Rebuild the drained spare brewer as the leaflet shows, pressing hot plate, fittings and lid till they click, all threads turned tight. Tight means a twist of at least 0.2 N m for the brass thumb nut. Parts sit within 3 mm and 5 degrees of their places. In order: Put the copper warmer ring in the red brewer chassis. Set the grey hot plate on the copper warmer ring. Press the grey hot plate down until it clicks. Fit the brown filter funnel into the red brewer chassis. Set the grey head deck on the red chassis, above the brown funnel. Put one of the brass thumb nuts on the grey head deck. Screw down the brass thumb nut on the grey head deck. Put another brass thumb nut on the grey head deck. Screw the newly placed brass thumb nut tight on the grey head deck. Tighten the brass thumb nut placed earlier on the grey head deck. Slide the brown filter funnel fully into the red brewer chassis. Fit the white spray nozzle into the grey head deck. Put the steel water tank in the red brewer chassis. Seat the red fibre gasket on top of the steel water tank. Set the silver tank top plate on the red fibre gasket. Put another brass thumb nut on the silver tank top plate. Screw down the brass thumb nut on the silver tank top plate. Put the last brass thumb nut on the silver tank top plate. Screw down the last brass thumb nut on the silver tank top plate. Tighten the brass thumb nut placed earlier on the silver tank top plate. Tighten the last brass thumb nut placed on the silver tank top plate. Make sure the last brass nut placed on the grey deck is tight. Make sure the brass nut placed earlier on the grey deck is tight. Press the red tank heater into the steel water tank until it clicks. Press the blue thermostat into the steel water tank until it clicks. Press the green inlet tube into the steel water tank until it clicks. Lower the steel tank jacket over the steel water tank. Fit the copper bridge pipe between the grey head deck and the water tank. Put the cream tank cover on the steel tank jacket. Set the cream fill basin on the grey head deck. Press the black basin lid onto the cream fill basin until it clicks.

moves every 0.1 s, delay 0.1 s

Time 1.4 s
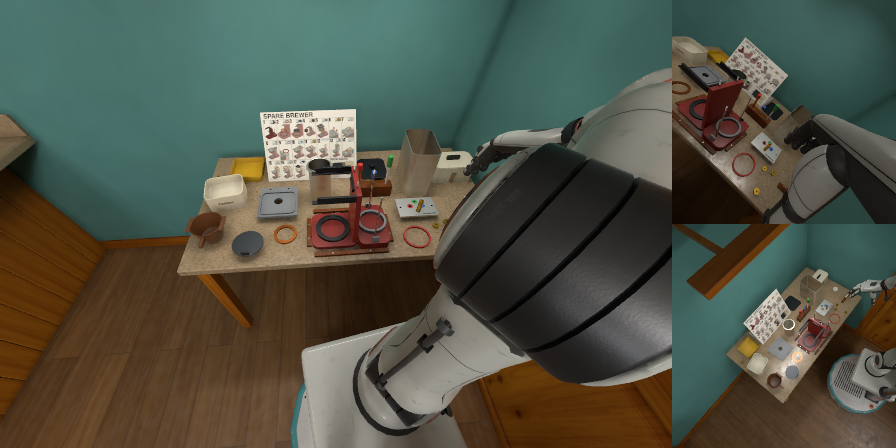C550 R600604365501600500476500597136t521485675i530648677m506649678r482650673l460647646e534530268

hold
Ri499500500m500498500
Ri497500500m500473498r500485502l500497502
Ri494500500m501437479r501441491l502469509
Ri493500499m502425446r502417458l509424494
Rm503449440r503434425l510416453
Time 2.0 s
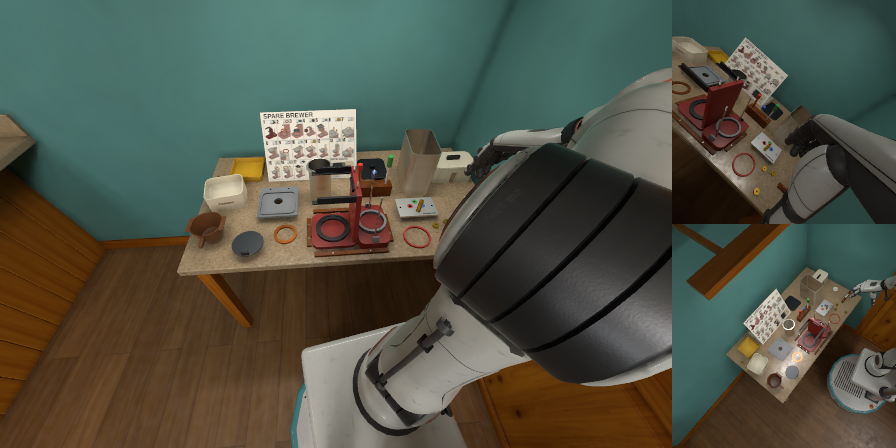C550 R600604365501600500476500597125t521485675i526649677m506613672r482622674l461636651e534530268

Rm502481460r501474440l505452435
Rm501496486r501495474l502489452
Rm500499491r501500497l500501485
Ri500501500r501500495l501501494
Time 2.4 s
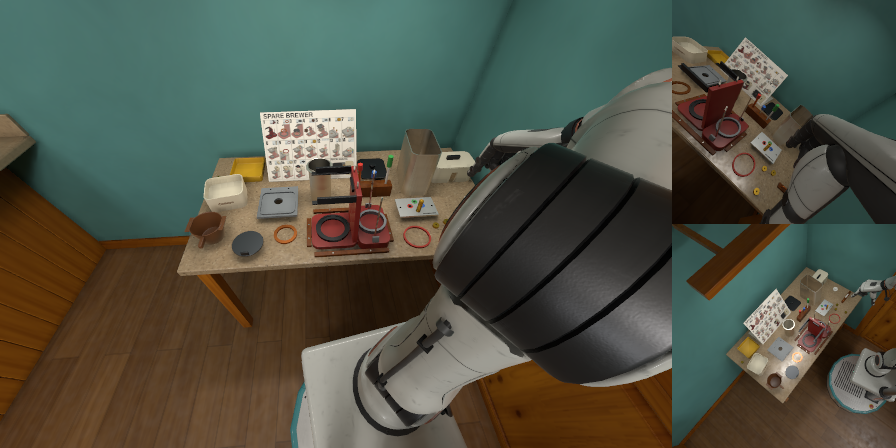C550 R600604365501600500476500597097t521484675i522643678m509562612r485557599l469555591e534530268

R497500502t500506501i500496500
R492500507500501500500t500511501i500490500
R484499514500502500500t500513501i500488500
R475499522500503500500t500513500i500489500r500500499
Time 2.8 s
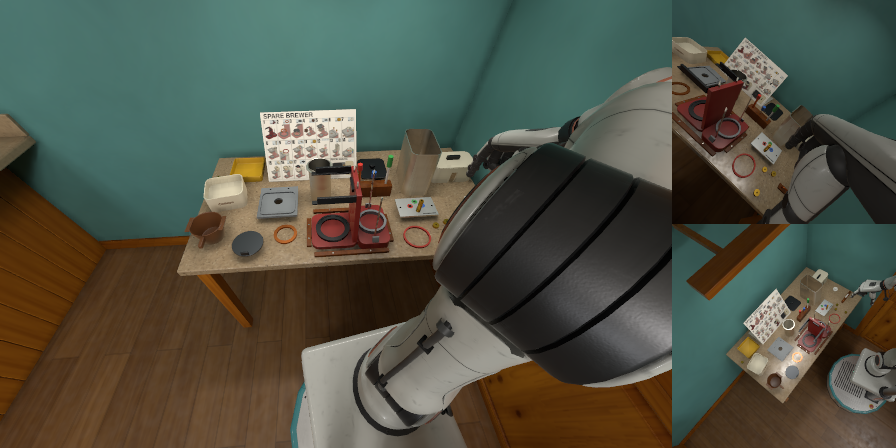C550 R598605366501600500476500597087t522491676i522637678m509562606r486557595l470556585e534530268

R467500530500504500500t500513500i500488500
R462500535500505499500t500512500i500489500
R459499537501505499500t500512500i500489500
R458498537501505500500t500511500i500488493
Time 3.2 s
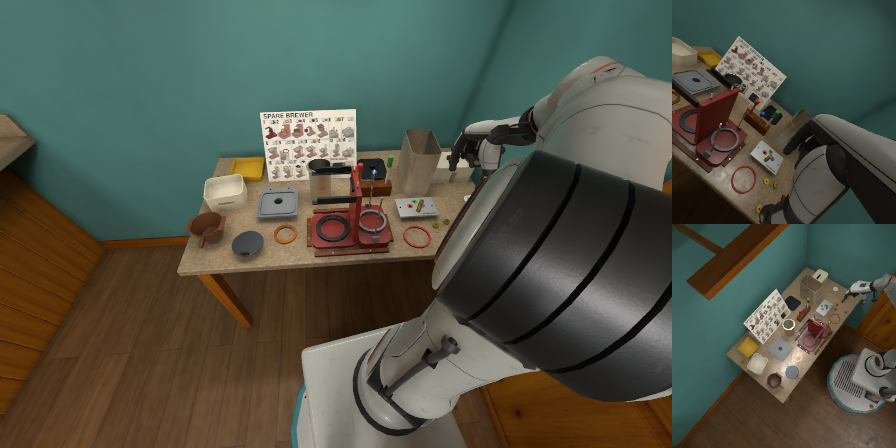C550 R585605378501600499482501598062t522508677i522621678m509562605r486557594l470556585e533530267

R457499535501505500500t500509498i500488488
R455499531502506500500t500509492i501489480
R451499526502506500500t501510485i502490486
R448499522502506500500t500506488i502490493
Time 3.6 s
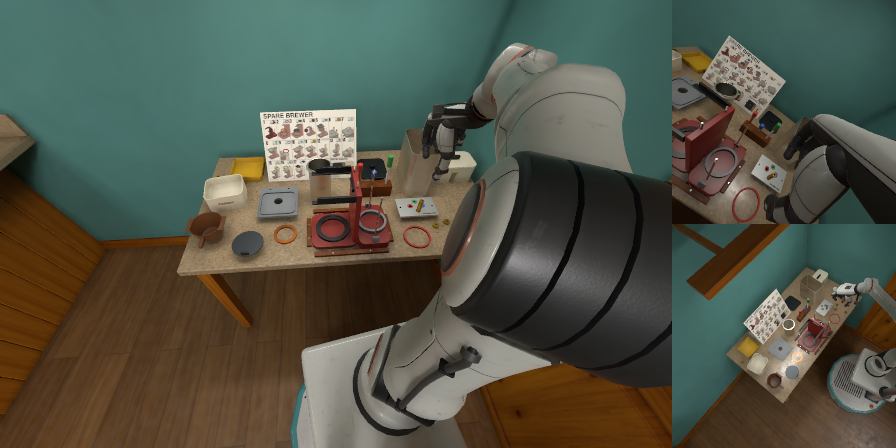C550 R567605393501600498490502600039t522522674i522604664m509562605r486557594l470556585e534530268

R447500519501507500500t500504491i501490499
R446499517501507501500t501507492i501494500
R446499516501507501500t502511493i501496499
R447499516501507500500t502510496
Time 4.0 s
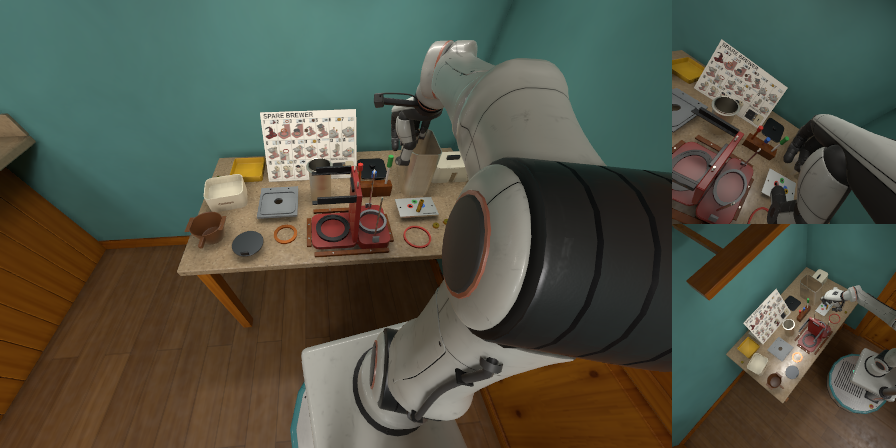C550 R544604402501600499501501600024t523531658i524592657m509562605r486557594l470556585e534530268

R446500513501507500500t501507499
R445500510501507501500t500503500
R445499506501507501500
R445499503501507501500t500499500i499500500
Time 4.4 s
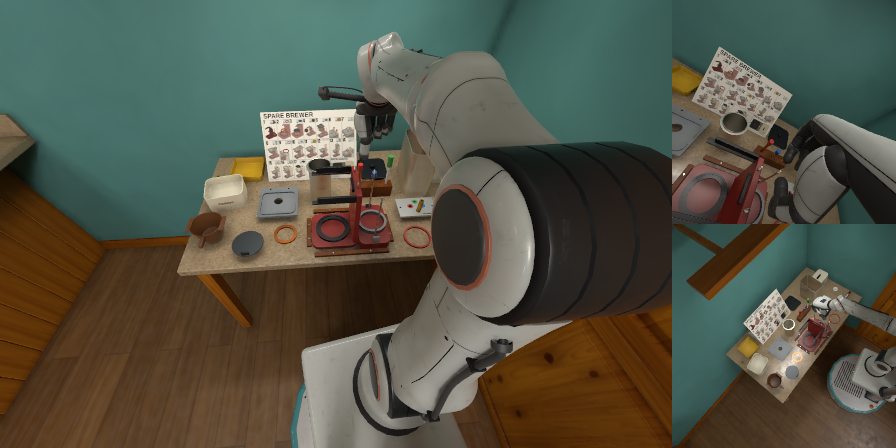C550 R520604408501600499511501599013t524542655i525590656m509562605r486557594l470556585e534530273

R444500500500507501500t500503498i500495498m500500499r500500498l500500498
R445500499500507500500t500502500i500499500m500500501r500500499l500500499
R447502498500507500500t501504499i501496499m500500499r500500499
R450507497500507501500t501508497i501492497m500500496r500501496l500501497
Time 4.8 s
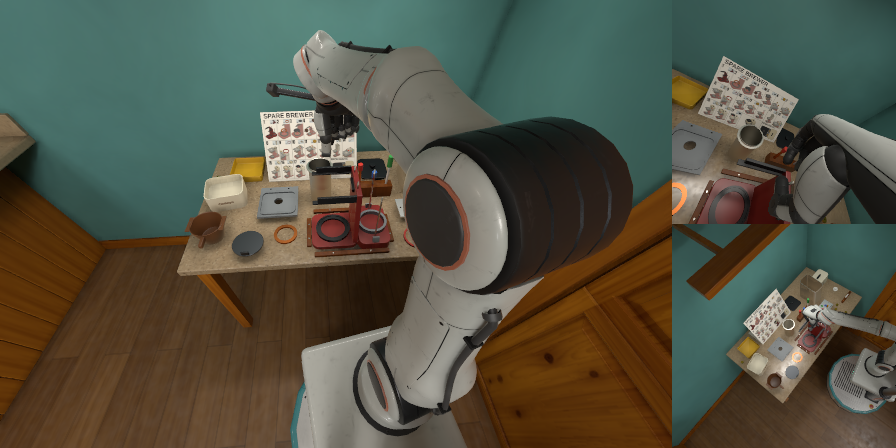C550 R496604409501600500522500597010t524544654i525588656m509561605r486557593l470556584e530531280

R457517495500506501500t500499501i499501501m500501501r500500501l500500501
R465528491500504501500i499504502
R472538488500503501500
R478544486500503501500
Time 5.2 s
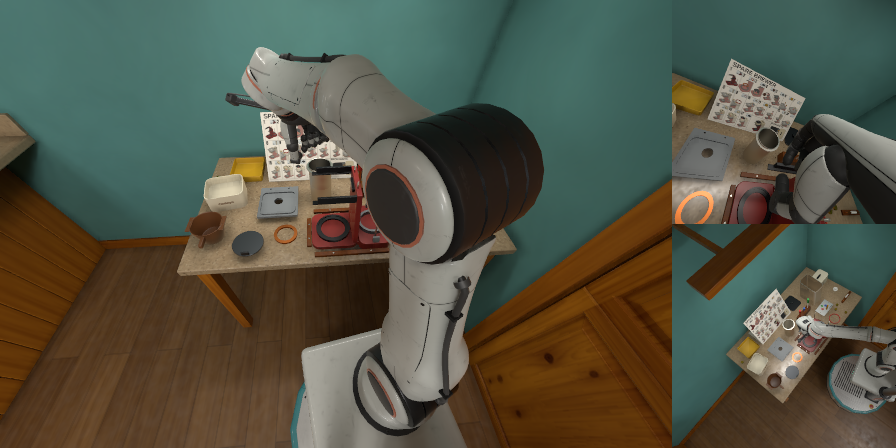C550 R477612407501600500531500595009t524545654i525588656m509562605r486557593l469556584e524533286

R481549484500503501500
R482549484500502501500
R482549484500502500500
R482548485500503500500
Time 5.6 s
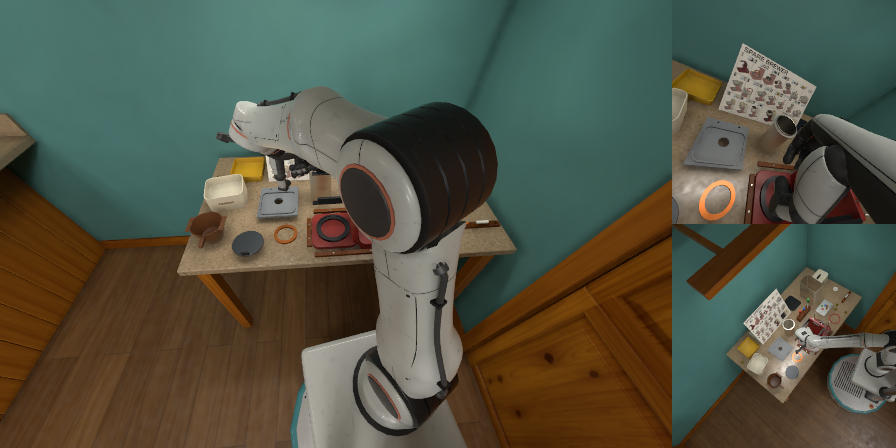C550 R467632401500600500535500594011t524543655i525589657m509562606r486557594l469556585e519534290

R481550484500503500500
R481549485500503501500
R482549485500503501500
R483549486500502501500
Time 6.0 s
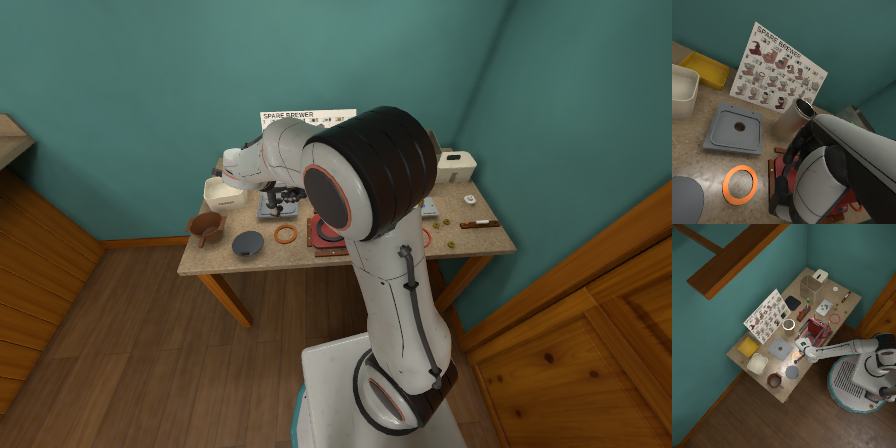C550 R460651395501600500539500592011t524543655i525589657m509562606r486557594l469556585e510538296

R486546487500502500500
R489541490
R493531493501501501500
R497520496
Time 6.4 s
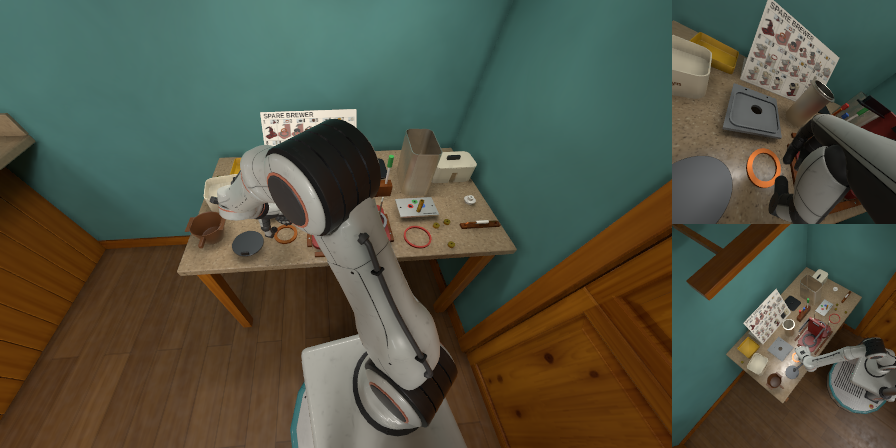C550 R452673390501600499542500591011t524543655i525589657m509562606r486557594l469556585e499545302

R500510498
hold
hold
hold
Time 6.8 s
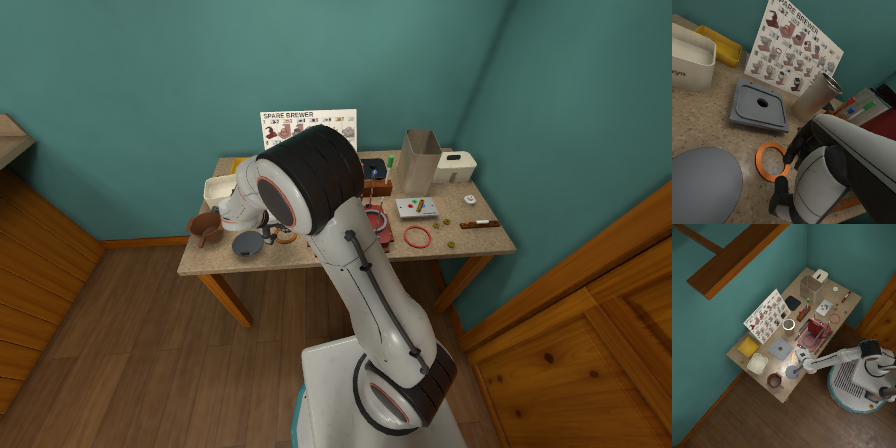C550 R450681388500600500543500590011t524543655i525589657m509562606r486557594l469556585e497547304

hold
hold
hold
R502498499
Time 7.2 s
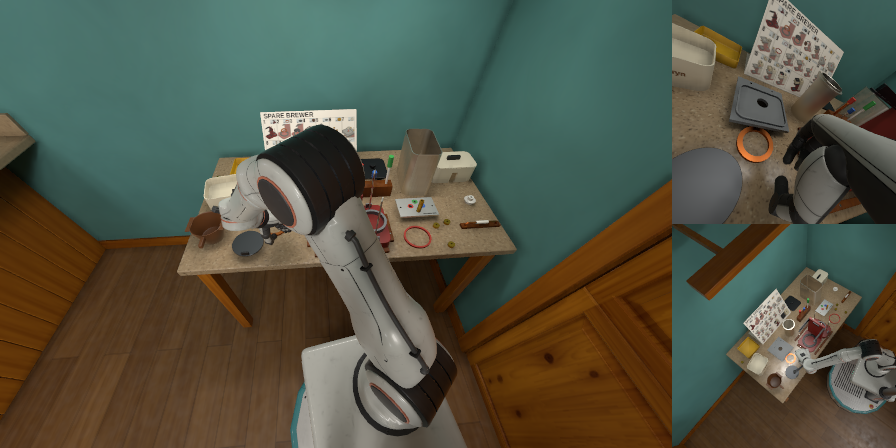C550 R450681388500600500543500590011t524543655i525589657m509562606r486557594l469556585e497547304

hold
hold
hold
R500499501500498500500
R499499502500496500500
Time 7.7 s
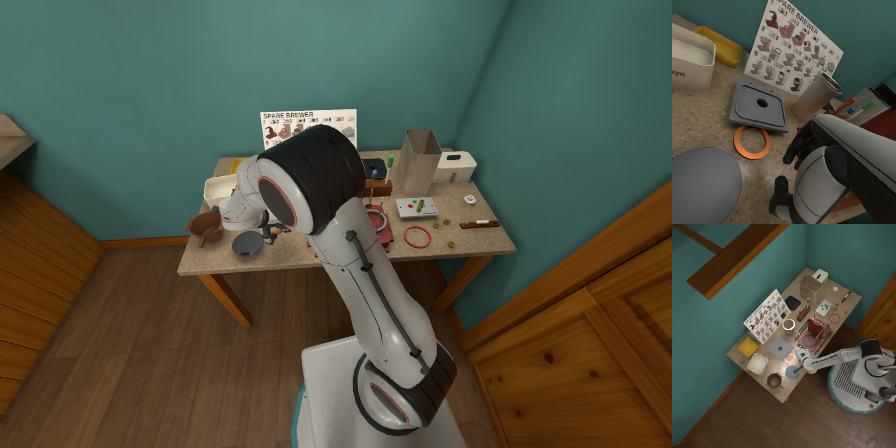C550 R451681388500600500543500590011t524543655i525589657m509562606r486557594l469556585e497547304

R497499505500493500500
R496498507500489500500
R494498509500485500500
R493498511500483501500
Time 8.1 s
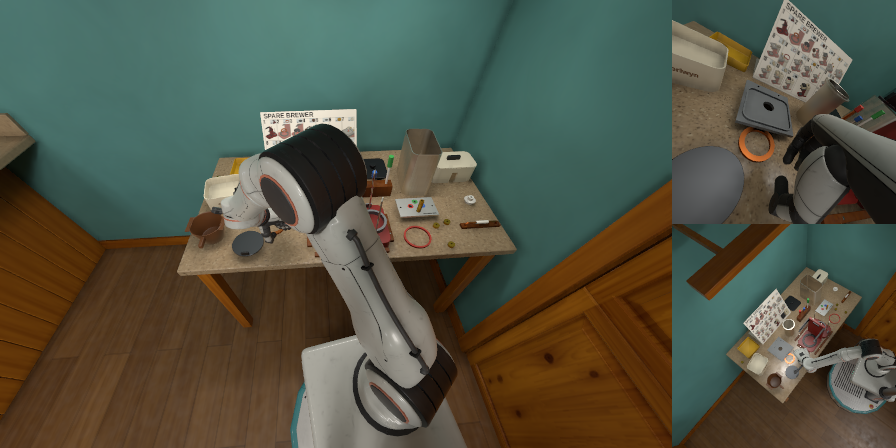C550 R449681390500600500535500594011t524543655i525589657m509562606r486557594l469556585e498547305

R492499512500483501500
R492498511500483501500
R493498510500485501500
R494498508500487501500
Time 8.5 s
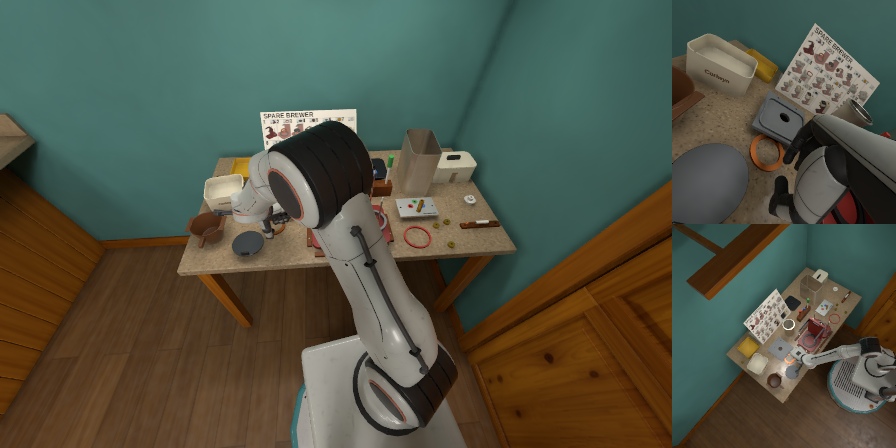C550 R445681395501600499507501600011t524543655i525589657m509562606r486557594l469556585e500547307

R496498505500491501500
R498498503501495501500
R500499501501498501500
R501499500
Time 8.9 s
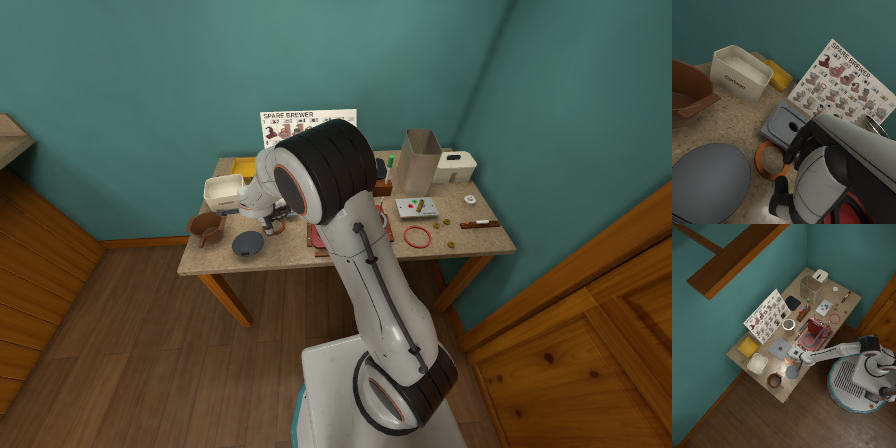C550 R443680398501600499493501600011t524543655i525589657m509562606r486557594l469556585e501547308

hold
hold
R501504499
R500511499
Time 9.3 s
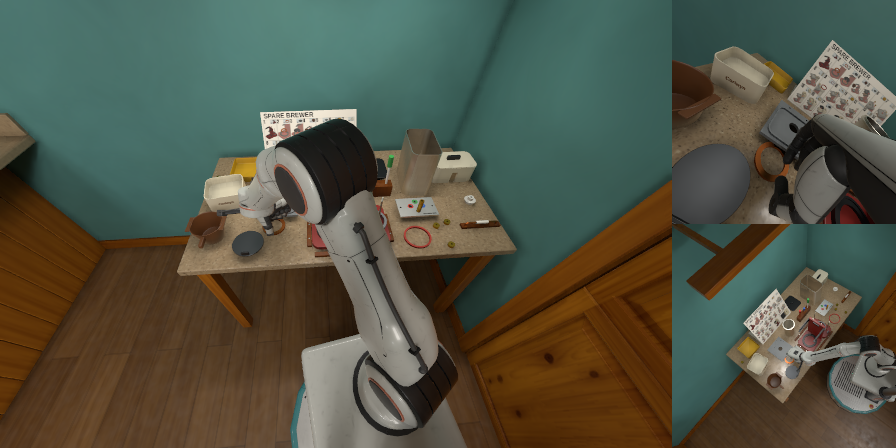C550 R443680399500600500493500600011t524543655i525589657m509562606r486557594l469556585e501547308

R499519500501499500500
R498523500
R499522500
R500516500
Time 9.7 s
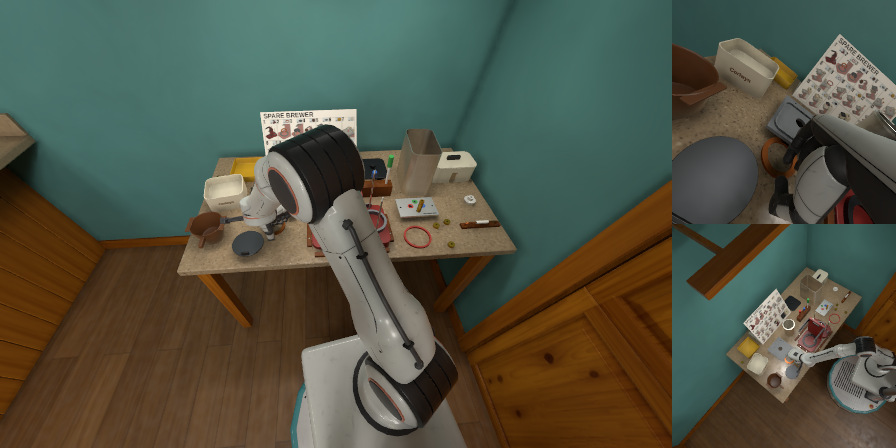C550 R442689399501600500492500600011t524543655i525589657m509562606r486557594l469556585e498551311

R501510500
R501506499
R501502500
hold
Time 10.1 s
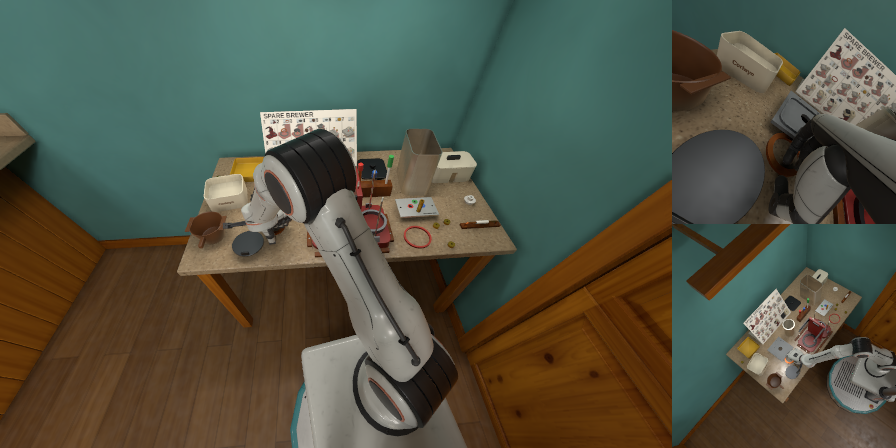C550 R442694399500600500492500600011t524543655i525589657m509562606r486557594l469556585e496554314

hold
R501499499
hold
R501500499
R501501500
R501502500
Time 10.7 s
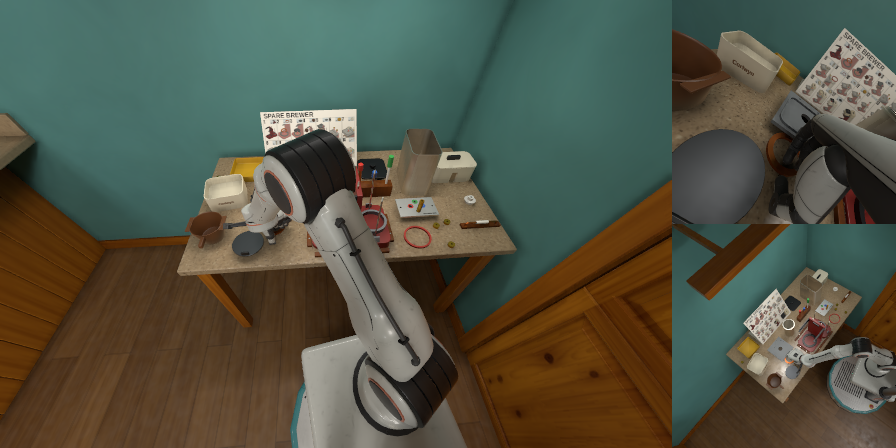C550 R442694399500600501492499600011t524543655i525589657m509562606r486557594l469556585e495554314

R501502499
R501502499
R501502499
R501503499
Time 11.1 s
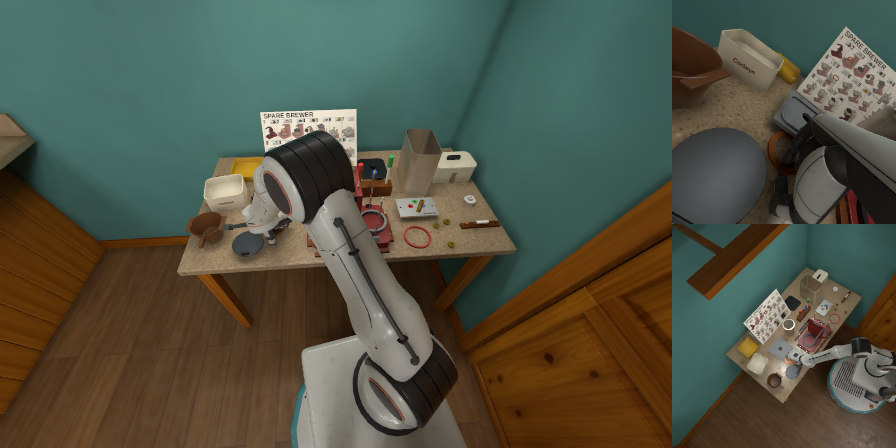C550 R442696399500600501492499600011t524543655i525589656m509562606r486557594l469556585e495554315

hold
R501502499
hold
Rt500501500i499501501
hold
Rt500505500i500499501
Rt500505500i500496501
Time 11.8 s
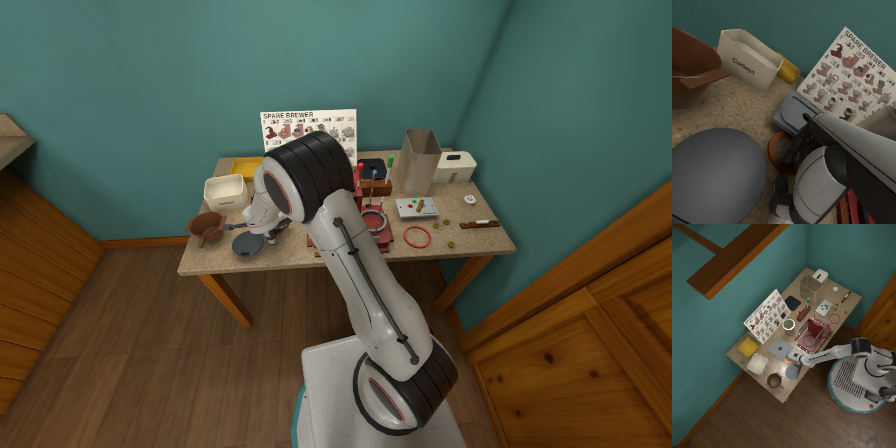C550 R442696399500600501492499600010t524544655i525589656m509562606r486557594l469556585e495555315

Rt500504500
Rt500503500i500496501
Ri500496501
Rt500503500i500496501
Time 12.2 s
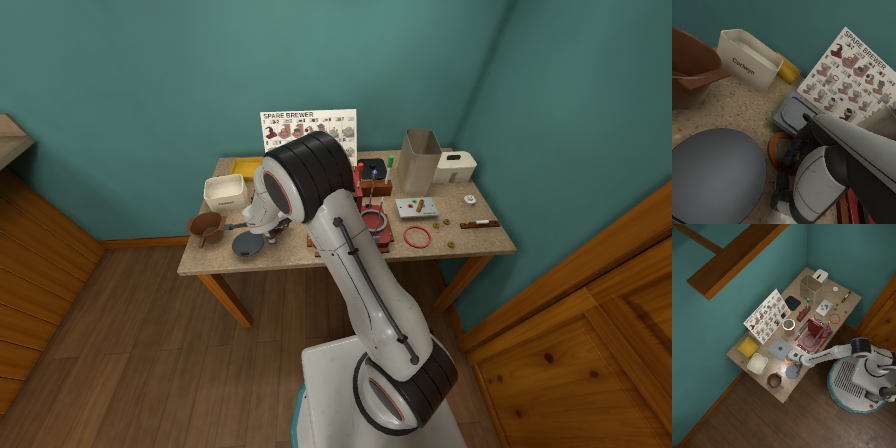C550 R442696399500600501492499600003t524549655i525585656m509562606r486557594l469556585e495555315

Rt500503500i500496501
Rt500503500i500496501
Rt500504500i500499501
Rt500501499i500499500
Rt501505497i501495498m500500496r500501496l501500497
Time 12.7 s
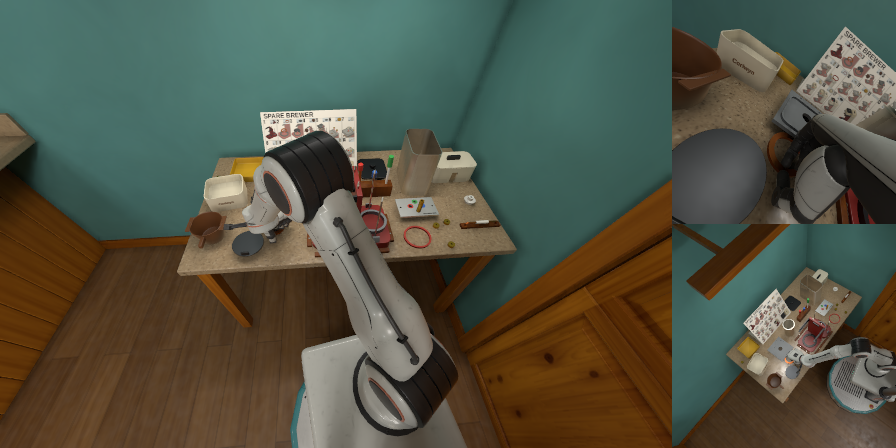C550 R442696399500600501492499600000t524553655i526581656m509562606r486557594l469556585e495555315

Rt502508495i502491496r500500496l501501496
Rt502509495i502491495m500500495r500500496
R501502498t501510496i501490496m500500495r500500496l501501496
Rm500500496r500500496
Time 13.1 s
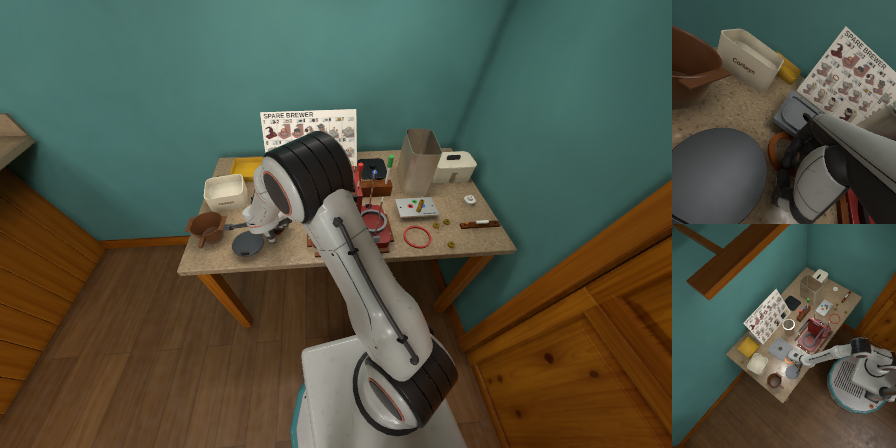C550 R442696399500600501492499600000t525554654i527580655m509562600r486557589l470557581e495555315

Rm500500496r500501496l501501497
Rm500500496r500501496l500501497
R502502498
R503501497m500500496r499501496l500501497
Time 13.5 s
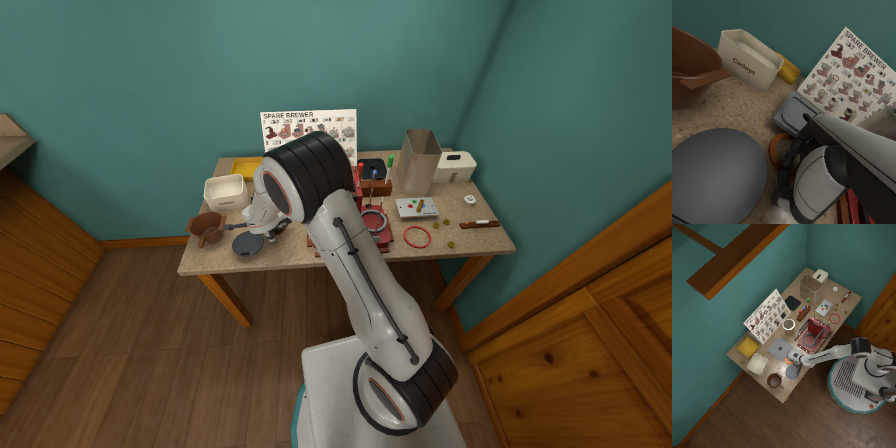C550 R442696399500600501492499600000t525554654i526580656m509562595r486558584l470558576e495555315

R503500495
R505499491m500501496r499501497l500501497
R507498488
R507496487m500501498r500502499
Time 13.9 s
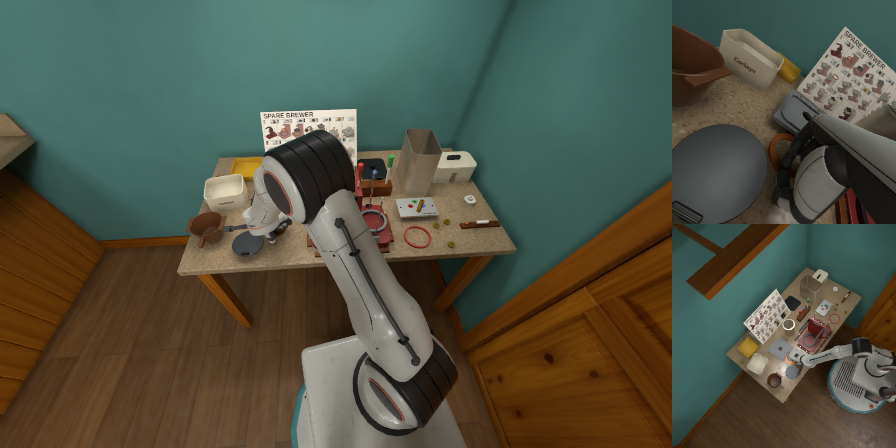C550 R443696397500600501492499600000t525554655i526580656m509563590r486559580l469559573e495554314

R506493488
R505486491
R504480494
R502479497
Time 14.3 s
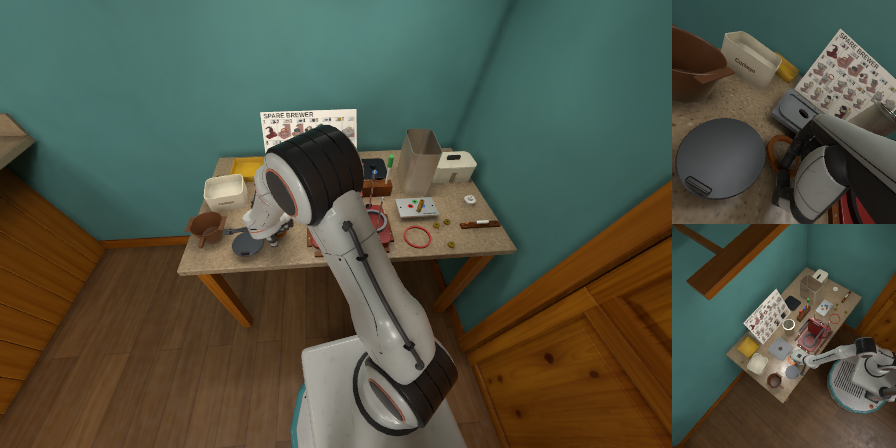C550 R445692392500600501492499600000t524554654i526580657m509564589r486560580l469559572e497550310

R501484498
R501491499
hold
R501499500
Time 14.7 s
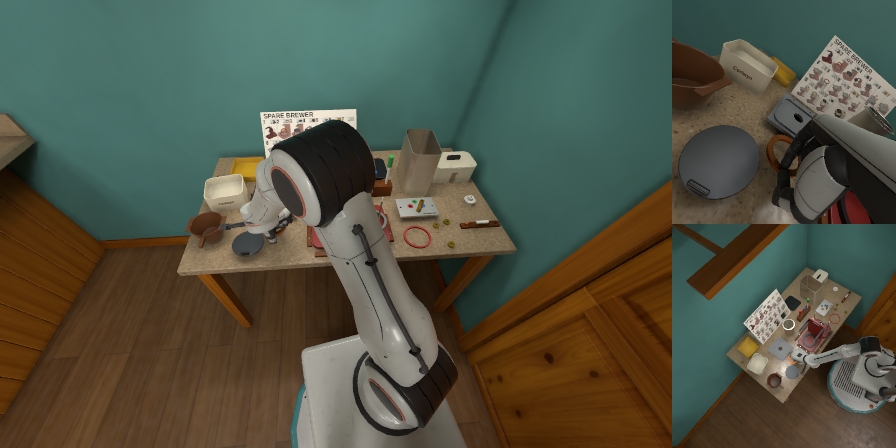C550 R445686392500600501492499600000t524554654i526580657m509564589r486560580l469559572e500547307

hold
hold
R503497500500502500500
R504495500501505500500i502490494
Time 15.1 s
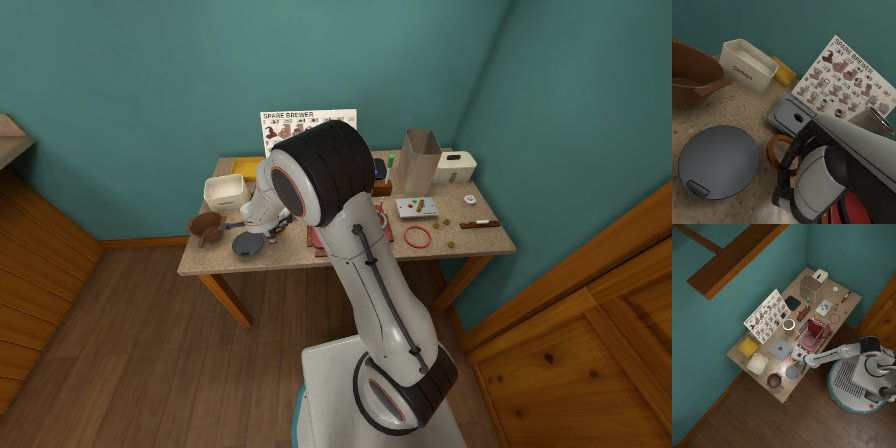C550 R445686392500600500492500600000t524554654i526580657m509564589r486560580l469559572e500547307

R506491501501508500500
R508489501501512500500
R510486502501516500500
R512484502501518500500
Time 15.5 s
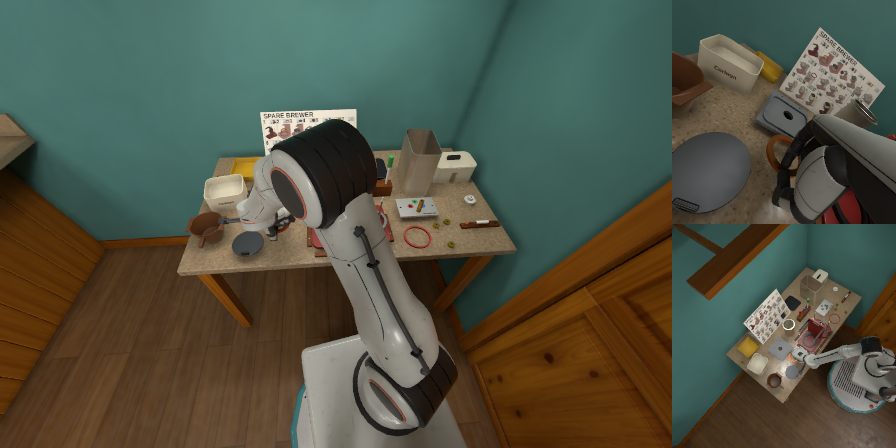C550 R448683393500600502507498600000t524554654i526580657m509564589r486560580l469559572e500546306

R512483503501518500500
R513484503501518499500
R513484502501519499500
R513483502501519499500
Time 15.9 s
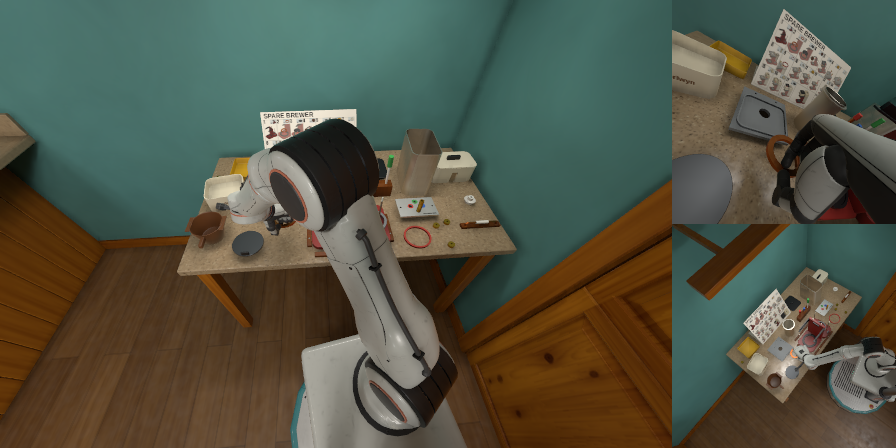C550 R453676394500600503534497594000t524554654i526580657m509564589r486560580l469559572e501545304

R512485503501518499500
R512487503501519499500
R512489503502519499500
R512493502501519499500
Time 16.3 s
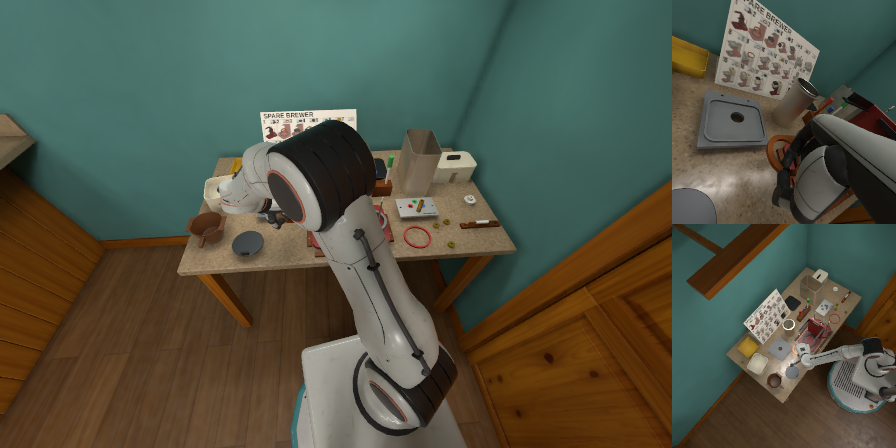C550 R458670396501600504559496580000t524554654i526580657m509564589r486560580l469559572e500546304

R513496502501519499500
R513498503501519499500
R512501503501519499500
R512504504501519498500
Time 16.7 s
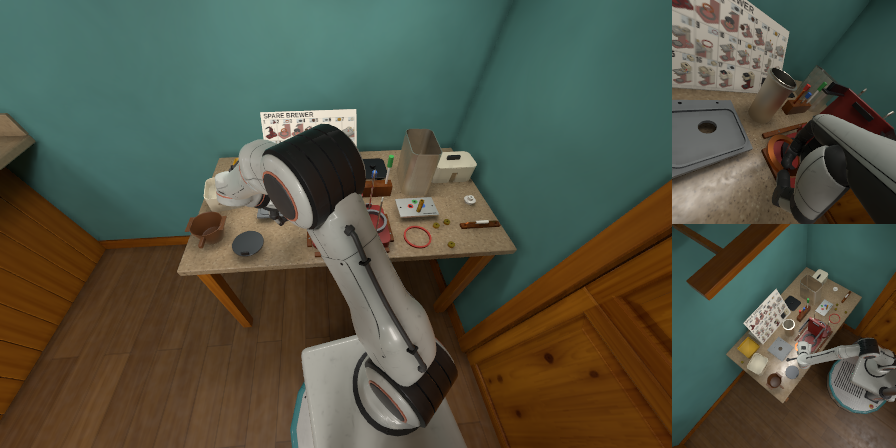C550 R463669397503600505580494560000t524554654i526580657m509564589r486560580l469559572e497548307

R513508503500518498500
R513510503500518499500
R512511503501518499500
R512511503501518498500
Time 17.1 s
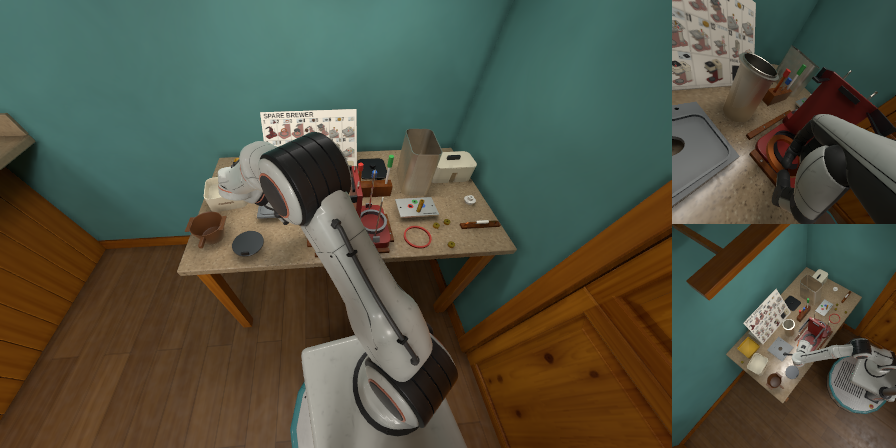C550 R468672398506600505592493539000t524554654i526580657m509564589r486560580l469559572e494555314

R512512503500519498500t501508496i502489493
R512513503500519499500
R512513503501518499500
R514512503501518499500
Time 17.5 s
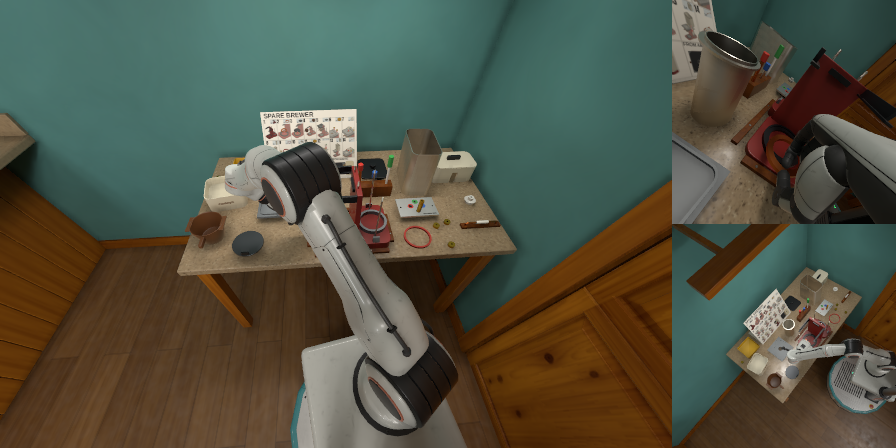C550 R473679400509600503599491507000t524554654i526580656m509564589r486560580l469559572e491563321

R518510503500516499500
R523509503500513499500
R527506503500509500500
R528503502500505500500
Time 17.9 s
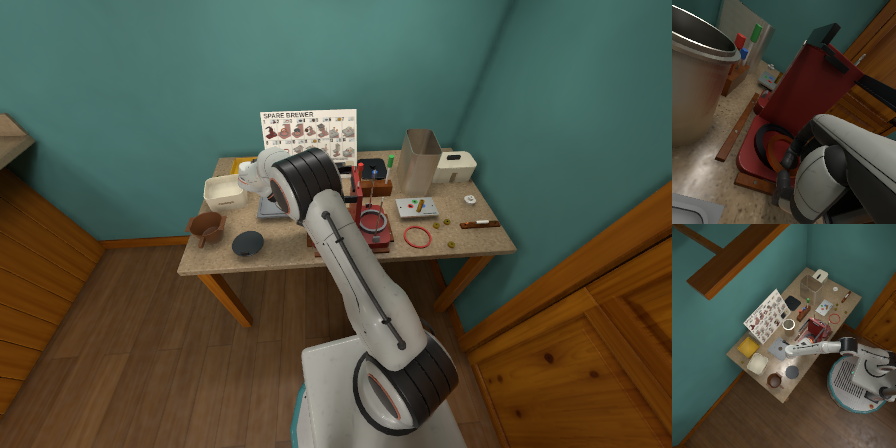C550 R481684401511599502598489485000t524554654i526580656m509564589r486560580l469559572e492570328

R523500501500502500500
R517499500
R509499500
hold
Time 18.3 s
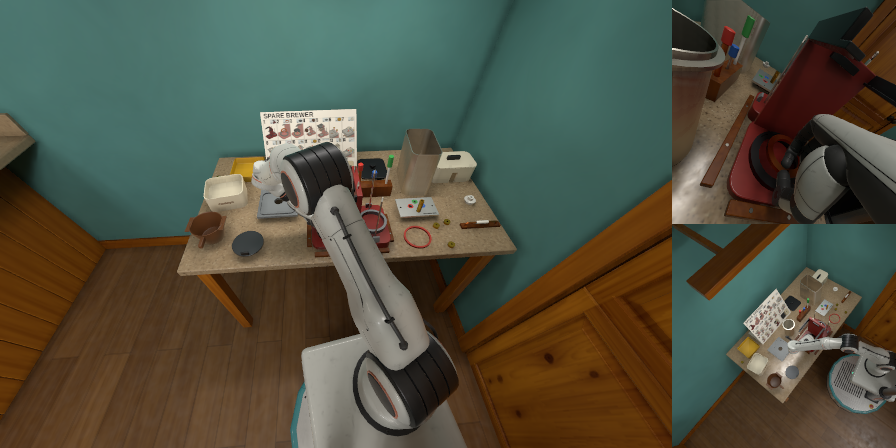C550 R490684402511599501598490482000t524554654i526580656m509564589r486560580l469559572e496568330

R501499499
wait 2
R502499501501500504500
R502500502502500508500
R503501502501500509500
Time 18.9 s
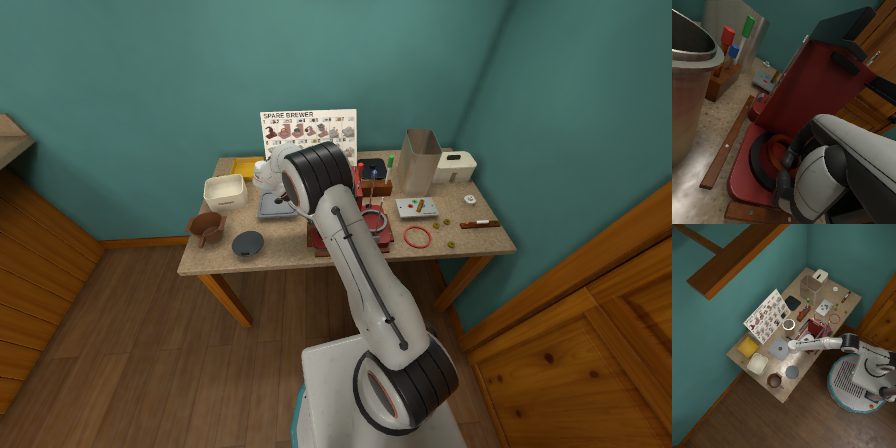C550 R490684402510599501598490482000t524554654i526580656m509564589r486560580l469559572e497567329

R503501502501501509500
hold
R501498500500500502500
hold
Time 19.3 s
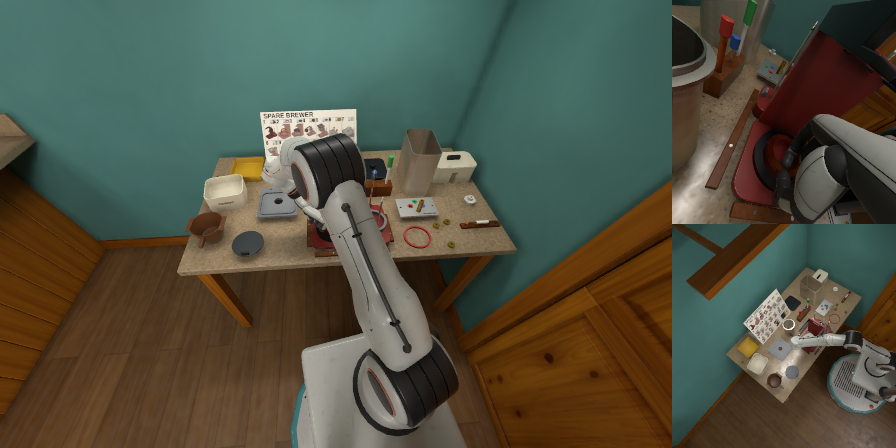C550 R490685404498600503598503481000t524554654i526580656m509564589r486560580l469559572e501563328

hold
R501500499
R500501499500500501500
R500501499
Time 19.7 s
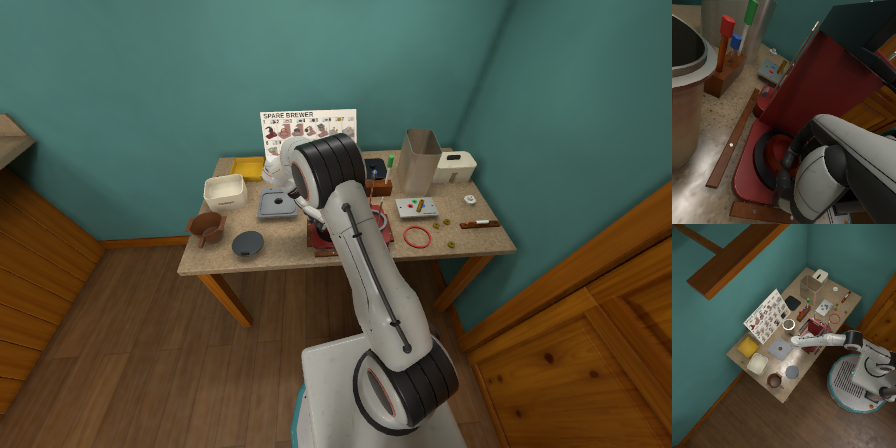C550 R490685404497600503598503482000t524554654i526580656m509564589r486560580l469559572e501563328

R500501499499500501500
R500502499
R501503499
R502503499
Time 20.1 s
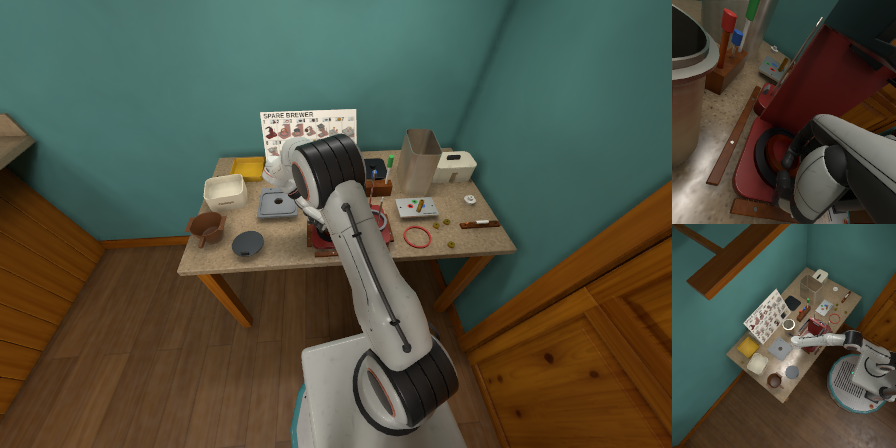C550 R490687404496600502598504482000t524554654i526580656m509564589r486560580l469559572e501563329

R502502499
R502502499
R502502499500500498500
R501503499500500496500t502508497
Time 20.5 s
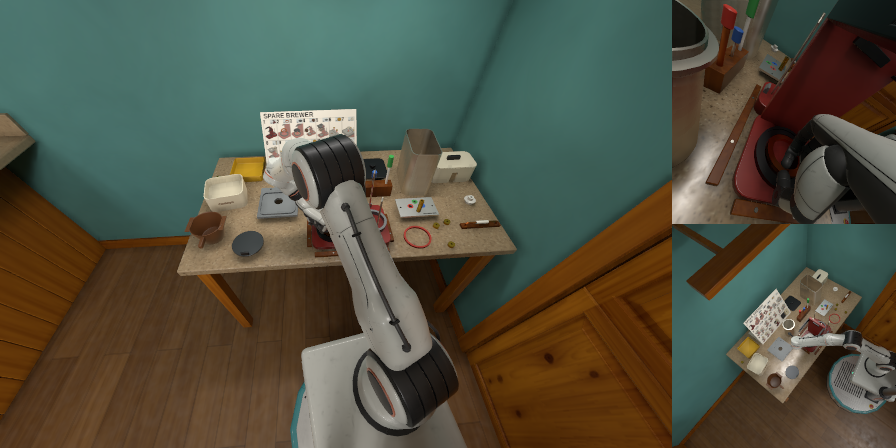C550 R490688403496600502598504481000t524554654i526580656m509564589r486560580l469559572e501564329

R500503499500500495500
R500502500500499496500
R501499499500500501500
R501499499500500502500
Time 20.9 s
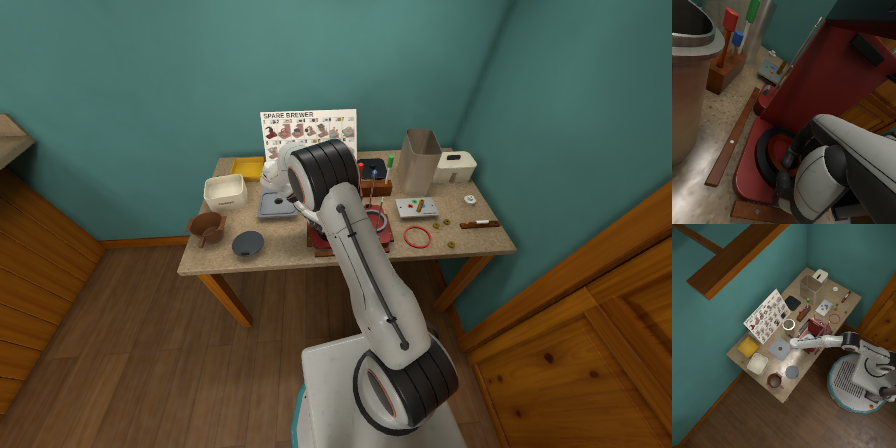C550 R491689403502600502598499482000t524554654i526580656m509564589r486560580l469559572e499567330

hold
hold
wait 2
Rt501507497i502491494
R500500500500500499500t501503499i501497498
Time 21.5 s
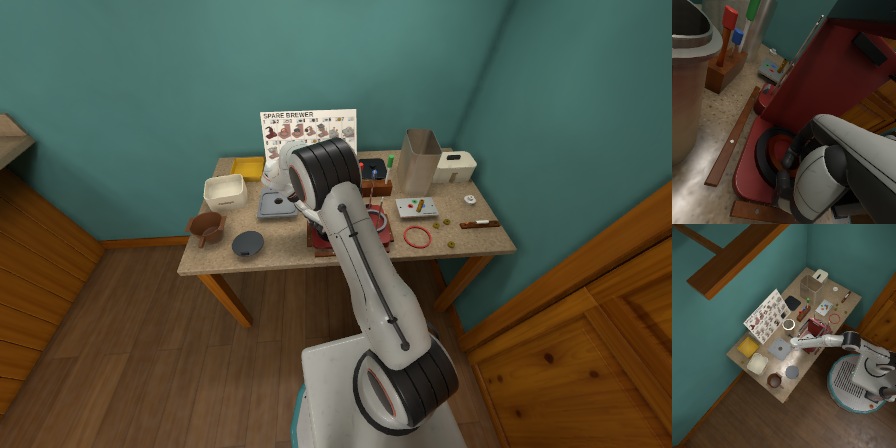C550 R491689403500600502598500482000t525553655i526579656m509564589r486560580l469559572e499566330

Rt500499500i500501500
Rt500498500
Rt500497500i499502500
Rt500496500i499503500
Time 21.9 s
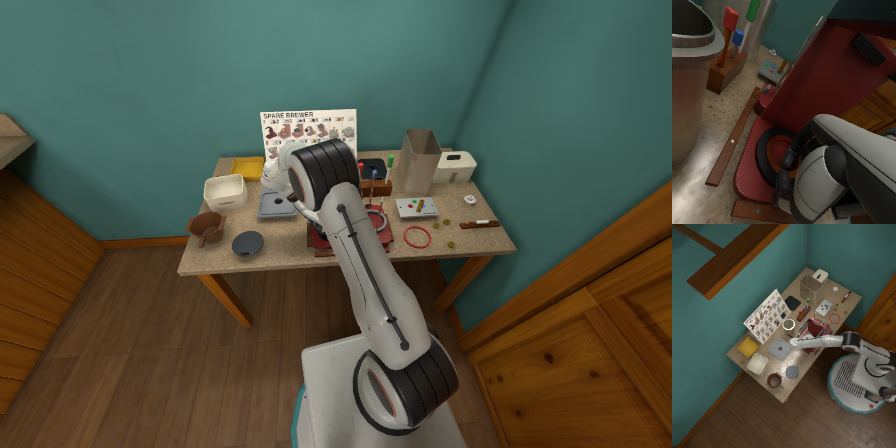C550 R490689404501600502598499482000t525553654i526580656m509564589r486560580l469559572e499566330

Rt500493501i499506500m500500502r500499501l500499501
Rt500492501m500499508r500499502l501498505
Rt500492501m500499508r500498509l500498504
Rt500493502i500501500m500500509r500498506l501498507
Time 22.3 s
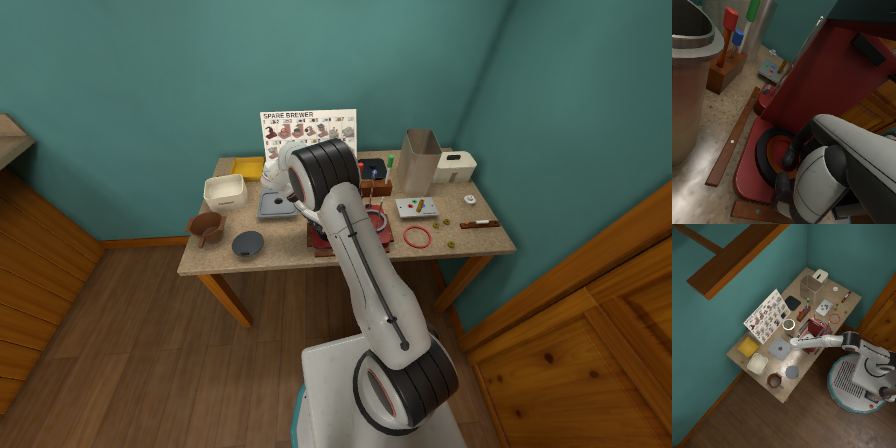C550 R490689404501600502598500482005t525548653i525586656m509563594r486559582l469558575e499566330

Ri500501500m500500503r500499504
R500498499t500495502m500500503r500500503l500500504
R500496499t500496502m500500503r500500503l500500502
R495493499t499498502r500500503l500500502
